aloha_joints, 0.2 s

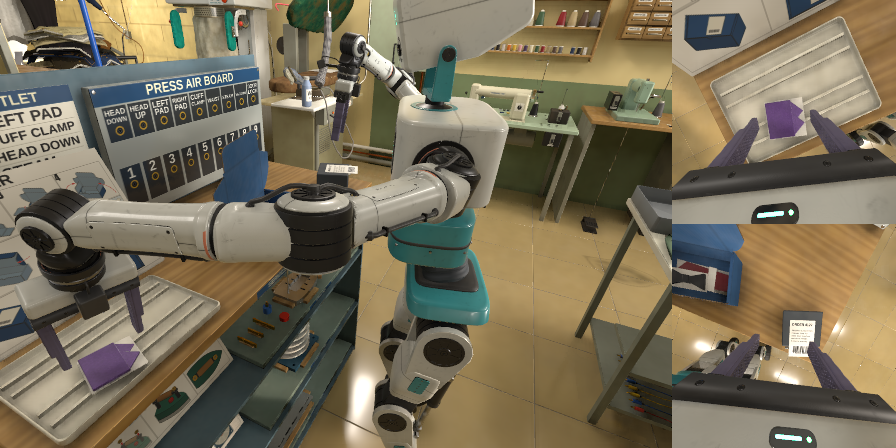R joints 119 71 -81 125 -67 110 -122, 333 -300 222, 14 0 -99, 0 -100 0, 90. L joints 103 59 -108 57 -72 76 -37, 578 496 66, 22 -14 -97, -54 -84 0, 96. Torso joints 395. Base. Camera 142 832 525, 14 -86 -49, -98 -18 3
[1.798, 1.027, -1.884, 0.997, -1.254, 1.326, -0.649, 0.75, 2.075, 1.246, -1.405, 2.184, -1.165, 1.913, -2.125, 0.70, 0.395, 0.000, 0.000, 0.000]

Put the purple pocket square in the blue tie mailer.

[1.748, 0.993, -1.879, 0.962, -1.244, 1.286, -0.657, 0.75, 2.074, 1.245, -1.406, 2.184, -1.166, 1.912, -2.126, 0.70, 0.395, 0.000, 0.000, 0.000]
